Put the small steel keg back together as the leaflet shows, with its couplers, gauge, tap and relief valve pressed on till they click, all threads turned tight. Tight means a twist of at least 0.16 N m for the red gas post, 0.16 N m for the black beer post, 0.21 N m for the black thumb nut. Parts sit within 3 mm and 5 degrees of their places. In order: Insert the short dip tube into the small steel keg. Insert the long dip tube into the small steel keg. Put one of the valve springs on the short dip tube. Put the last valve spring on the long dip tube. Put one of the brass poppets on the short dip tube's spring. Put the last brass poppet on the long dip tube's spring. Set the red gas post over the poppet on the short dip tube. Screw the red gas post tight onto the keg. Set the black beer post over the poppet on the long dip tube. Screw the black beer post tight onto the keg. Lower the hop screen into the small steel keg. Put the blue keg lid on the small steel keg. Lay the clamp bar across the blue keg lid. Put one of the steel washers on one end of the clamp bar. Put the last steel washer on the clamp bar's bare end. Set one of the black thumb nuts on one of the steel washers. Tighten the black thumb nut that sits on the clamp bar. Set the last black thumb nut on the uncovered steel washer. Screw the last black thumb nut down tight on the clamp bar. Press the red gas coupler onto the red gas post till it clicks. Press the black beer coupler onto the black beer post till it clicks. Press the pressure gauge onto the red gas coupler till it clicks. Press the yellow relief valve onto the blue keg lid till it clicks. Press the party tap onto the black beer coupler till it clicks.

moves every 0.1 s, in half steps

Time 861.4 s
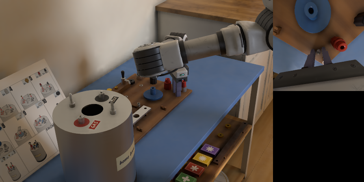C530 R534691568500600501476499597024e506611484

hold
hold
hold
hold
hold
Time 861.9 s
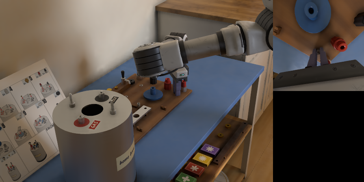C530 R534691568500600500476499597011e506611484

R500482500e500498498
R500458498
R495428491500498500500
R488410481
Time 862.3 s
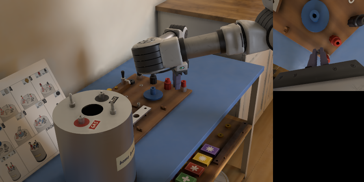C530 R533681567500600501475499597011e505608482

R479408459500494500500
R469416440500492500500
R460426425498490500500e510464413
R457434421498488498500e517464407
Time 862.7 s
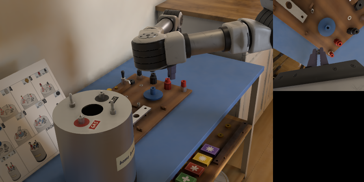C530 R526664554500600501470499595011e505598468

R455438416498488498500e523464402
R455438416500488500500e529466403
R455438416500488500500
R455440416498488500500
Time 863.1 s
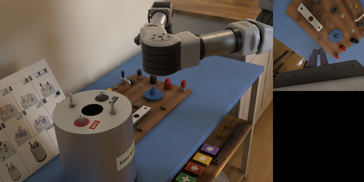C530 R517651537500600501461499592011e511591448

R455438416498488500500
R455438416498488500500
R455438416500488500500
R455438416500488500500
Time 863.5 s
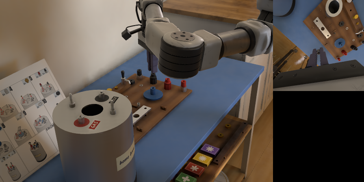C530 R507638520500600501453499589011e521584432

R455438416500488500500
R455440416498488500500
R453442416498488500500
R453444416500488500500
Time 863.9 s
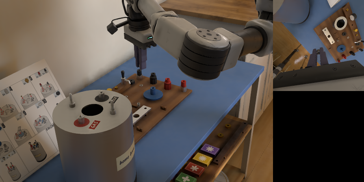C530 R497625503500600501446499584011e532579420

R452450412500490500500
R450456408500490500500e548466469
R448466405498490500500e545460475
R447474403498490500500
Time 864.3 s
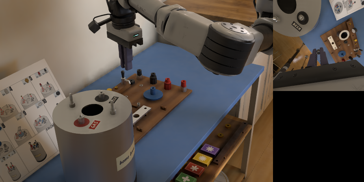C530 R487617483500600501440499580011e541573413

R447484403500492500500
R445492401500492500500
R447496399500492500500
R447498401498494500500e519478494
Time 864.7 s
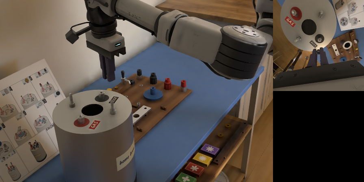C530 R475615463501600501436499577011e546574410

R445500401498494502500e516472498
R445500401498494502500e506486501
R450502408500494502500
R455504420500494500500
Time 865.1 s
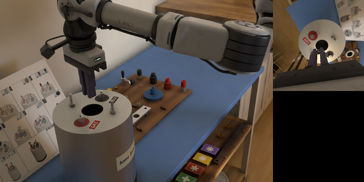C530 R464615443500600501433499574011e548571410

R466514442
R478526461
R488528481498498502500
R495520493
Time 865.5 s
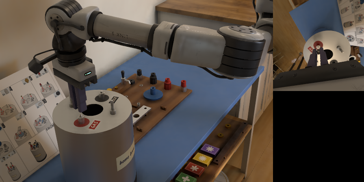C530 R460619436500600500431500573011e546573410

R498510500
R500504500
hold
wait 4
R500502500
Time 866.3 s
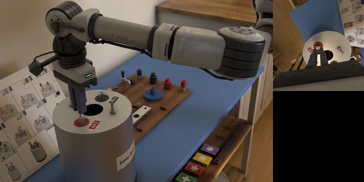C530 R460620436500600500431500573011e546574410

R500506498
R500512498
R500512498
R500512500
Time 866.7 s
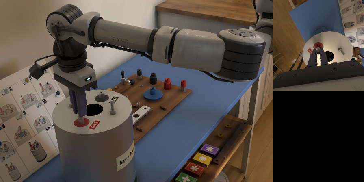C530 R460622436500600500431500573011e546575409

R500512500
R500512500
R500508500
hold
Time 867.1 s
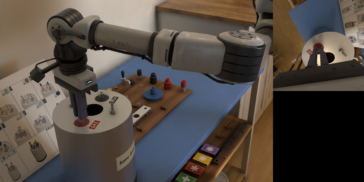C530 R460624436500600500431500572011e546576409

hold
R500502500500500500513
hold
hold
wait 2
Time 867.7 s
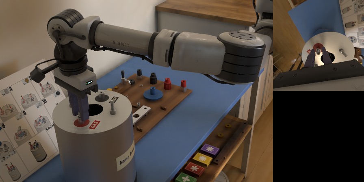C530 R460625436500600500431500572024e546576409

hold
R500494500
R502478504
R504462515
R513456544
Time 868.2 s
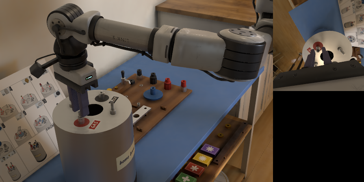C530 R460621437500600500431500572024e546574410

R522464575
R529480598
R532494606500500500500
R532500610
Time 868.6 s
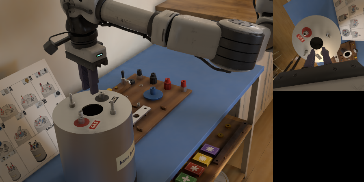C530 R466616455499600500431500572024e545570411

R532500610
R532500608
R532504608
R532512608
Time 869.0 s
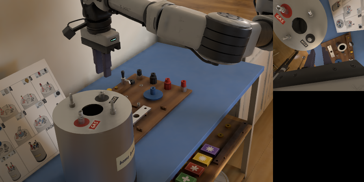C530 R473616478499600500431500572024e539568416

R532524606
R531536602
R529548598500500500500
R528560592
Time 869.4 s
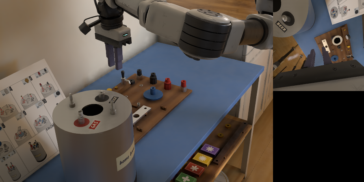C530 R480623499499600500431500572024e531569424

R526570586
R523576581
R521580577
R522582575
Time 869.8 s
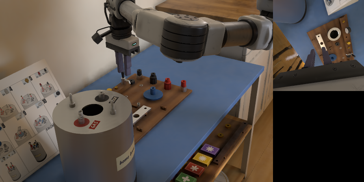C530 R485638516500600500431500572024e521575433

R522582575
R522582575
R522582575
R522582575
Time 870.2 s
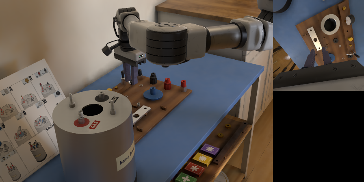C530 R490656532500600500431500572024e513583445

R522582573
R520580569
R517576558
R511568542
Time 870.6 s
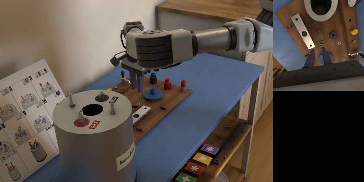C530 R494672546500600500431500572024e508592459

R507558523
R503540508
R502524502
R500510500
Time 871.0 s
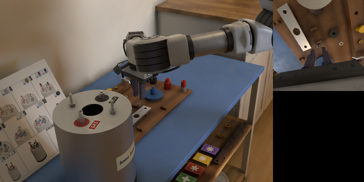C530 R495682549500600500431500572024e507597462

hold
hold
R500500500500498500500
hold
hold
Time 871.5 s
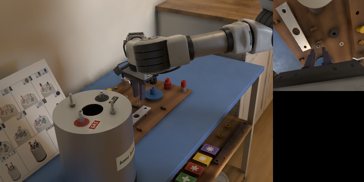C530 R495682549500600500430500572024e507598462

hold
R500514500
R500528500
R498536500
R498532500
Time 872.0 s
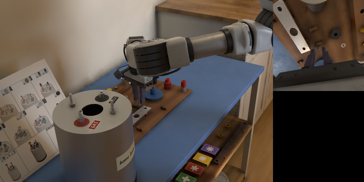C530 R495687549500600500430500572024e507600463

R500528500
R502520500
R500514500
R500508498
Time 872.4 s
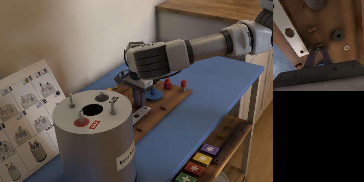C530 R495691549500600500430500572024e507602464

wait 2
R500504500500500500476
hold
R500502500
hold
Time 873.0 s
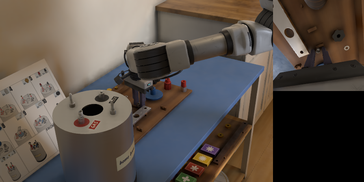C530 R495691549500600500430499572024e507603464

hold
hold
hold
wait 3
R498482498
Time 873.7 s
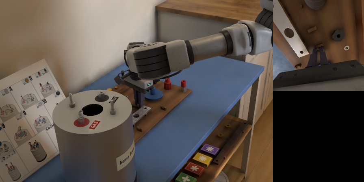C530 R495691549500600500430500572011e507603464

R499458494
R496428481500504500500
R493412469500506500500
R486406450500508500500e515450443
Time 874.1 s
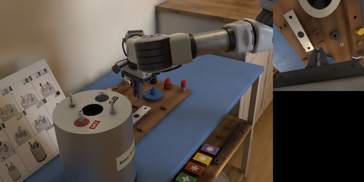C530 R494676544499600500433499574011e508595459

R483410438498510498500
R482412427498510498500
R482414427498510500500
R480414427500512500500
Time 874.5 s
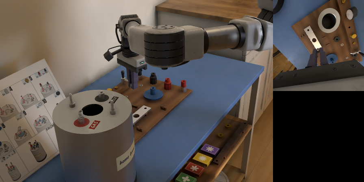C530 R490658530499600500438499579011e513584445

R480414427500512498500
R480414427500512498500
R482416427498510500500
R482416427498510500500
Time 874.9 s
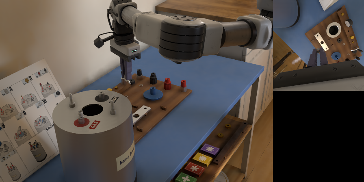C530 R486640515499600500445500584011e522575433

R480416427500512500500
R479418423500512500500
R479422419500512500500
R476430413500510500500
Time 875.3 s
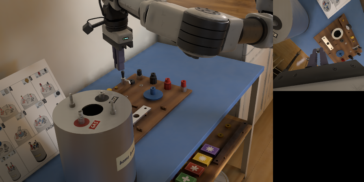C530 R481623498499600501453499588011e531568424

R475442406500510500500
R473460398498510500500
R474476396498510500500
R473490400500508500500
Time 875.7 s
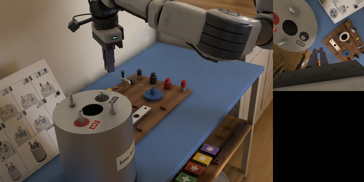C530 R475615477499600500459499591011e540567416

R476500411500506500500
R482516431498506500500
R487528454
R493528477
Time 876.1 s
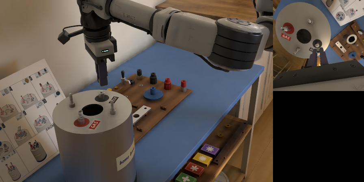C530 R472619465500600500462500592011e545570412

R497520492500500500500
R500510498
R500504500
hold
hold
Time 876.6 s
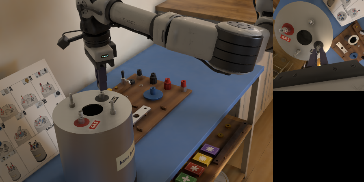C530 R471621464500600500462500593011e545572411

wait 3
R500502500
R500506502
R500512502
R500512500500500502500
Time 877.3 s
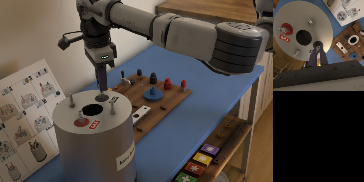C530 R471622464500600500462500593011e545572411

R500512500
R500510500
R500510500
hold
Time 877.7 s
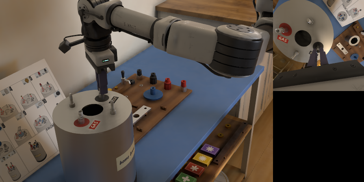C530 R471624464499600500462500593011e545573411

hold
R500502500
hold
R500502500500500500515
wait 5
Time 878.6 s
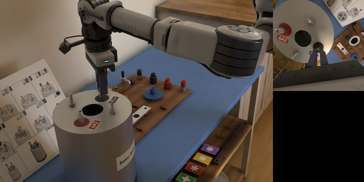C530 R471624464499600500462500592013e545573410

hold
hold
R500496502
R500482504
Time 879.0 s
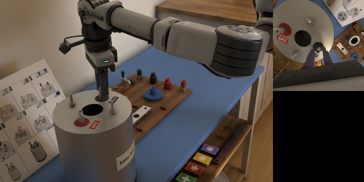C530 R471624464499600500462500593026e545573410

R499464510500498500500
R500456538500492500500
R498460570500486500500
R499476599500480500500
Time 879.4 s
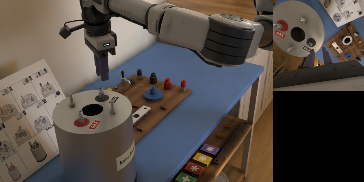C530 R471616474499600500456499590026e542569414

R498494608500478500500
R499510613500476500500
R497520610500472500500
R498532608500470500500
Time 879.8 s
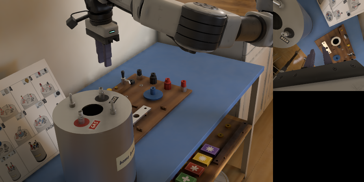C530 R471618498499600499440500580026e530566426

R498542606502468500500
R498550602502466500500
R499554599500466500500
R499558597500464500500
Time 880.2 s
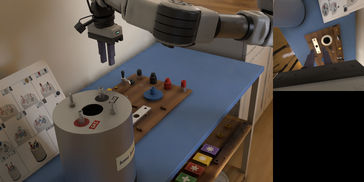C530 R471629519500600499422500563026e519568439

R497562596502464502500
R497562594502464502500
R497562594500464500500
R497562596500464500500
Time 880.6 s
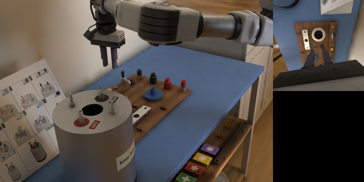C530 R471642539500600499409500540026e511573455

R499562597500464500500
R499560597502464502500
R499562595502464502500
R497562594502464502500
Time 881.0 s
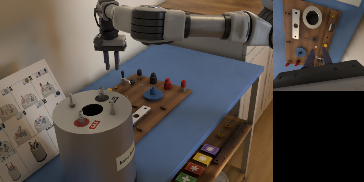C530 R471655559500600499401500515026e505580473

R497564592500466500500
R497568580500470500500
R499572564502476502500
R497568542502484502500
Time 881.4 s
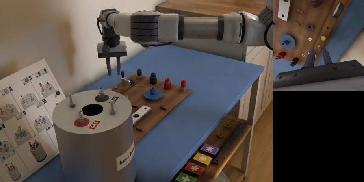C530 R471669574500600499400500495026e504589491

R499560524502490500500
R499544510
R500530502
R500514500
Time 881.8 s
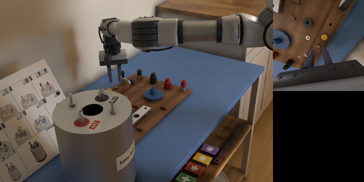C530 R471678576500600500400500492026e505595495

hold
hold
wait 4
R500518500
R500534498
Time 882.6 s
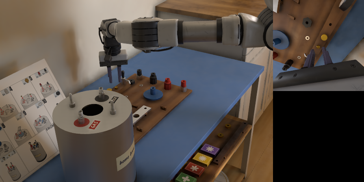C530 R471679576500600500400500492026e505596495

R502540498
R500534500
R500522500
R500514500
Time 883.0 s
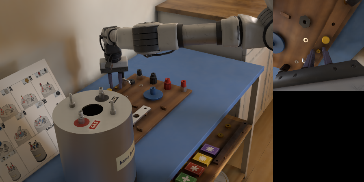C530 R471686576500600500400500492026e505600496

hold
hold
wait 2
R500502500500500500474
hold
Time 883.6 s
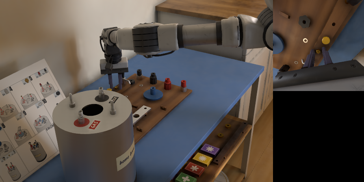C530 R471686576500600500400500492025e505600496

hold
hold
hold
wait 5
R500482498
